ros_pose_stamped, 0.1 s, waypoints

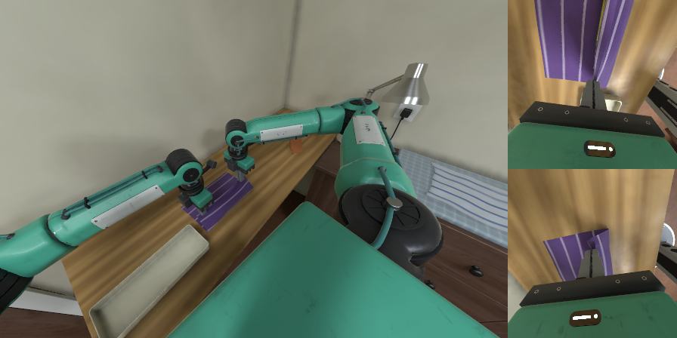R 481 -332 889, 0 -1 -100, -99 -11 0, 2. L 458 -142 887, 0 0 -100, -99 -12 0, 2. Base. Head -43 45. Camera 114 -58 1395, 51 -49 -71, -69 -73 0
right_pose: {position: {x: 0.4805, y: -0.3321, z: 0.8892}, orientation: {x: 0.746, y: -0.665, z: 0.004, w: 0.002}}
right_gripper: {position: 0.0021}
left_pose: {position: {x: 0.4575, y: -0.1415, z: 0.8875}, orientation: {x: 0.748, y: -0.664, z: -0.002, w: 0.000}}
left_gripper: {position: 0.0018}
base: {forward: 0.0000, left: 0.0000, turn_left: 0.000}
head: {pan: -0.758, tilt: 0.784}

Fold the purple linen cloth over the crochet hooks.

right_pose: {position: {x: 0.4991, y: -0.3303, z: 0.8605}, orientation: {x: 0.748, y: -0.664, z: 0.005, w: 0.002}}
right_gripper: {position: 0.0041}
left_pose: {position: {x: 0.4765, y: -0.1390, z: 0.8592}, orientation: {x: 0.752, y: -0.659, z: -0.004, w: 0.002}}
left_gripper: {position: 0.0000}
head: {pan: -0.756, tilt: 0.784}
